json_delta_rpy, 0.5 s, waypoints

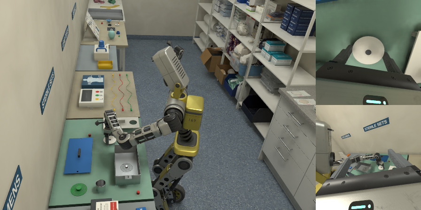R 223 -271 526, 58 81 -9, 79 -59 -16, 110. L 479 66 24, 0 0 -100, -4 -100 0, 90. Base. Camera -12 1587 1348, 10 -84 -54, -98 -16 8

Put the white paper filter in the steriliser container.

{"right": {"position": {"x": 0.2, "y": 0.0, "z": 0.2}}, "left": {"position": {"x": -22.4, "y": 27.3, "z": 67.4}, "rotation": {"roll": 0.0, "pitch": -0.1, "yaw": -0.3}, "grip": 0.79}, "base": {"forward": -0.1, "left": 0.0, "turn_left": 0.0}}
